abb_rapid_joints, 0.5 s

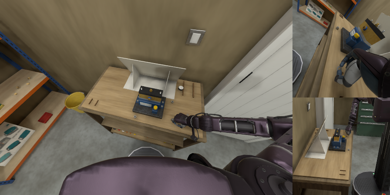R joints 67 72 -123 124 14 -20 45, 311 -191 45, 0 1 -100, 62 79 0, 5, tips 15 25 91, 16 47 92, 5 37 55, -8 34 49, -18 34 44. Torso joints 786. Base. Head 0 57. Camera 119 -3 654, 54 0 -84, 0 -100 0
MoveAbsJ [67.3,72.1,-122.9,123.6,14.3,-19.5,44.7], vmax, fine, tool0;
g_MoveTo 4.9;
Set_thumb [14.6,24.6,91.1];
Set_index [15.6,47.3,91.9];
Set_middle [5.4,36.9,54.6];
Set_ring [-8.2,34.4,49.2];
Set_little [-17.8,34.1,44.3];
Set_torso [786.0];
Set_base [0.0,0.0,0.0];
Set_head [0.0,57.2];

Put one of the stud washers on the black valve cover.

MoveAbsJ [87.9,68.1,-121.7,130.0,49.2,-30.3,26.0], vmax, fine, tool0;
g_MoveTo 0.0;
Set_thumb [14.4,26.3,88.9];
Set_index [15.8,43.3,90.0];
Set_middle [5.3,36.9,55.1];
Set_ring [-8.3,34.6,49.1];
Set_little [-17.5,34.1,44.1];
Set_torso [787.8];
Set_base [0.0,0.1,0.0];
Set_head [0.0,57.1];
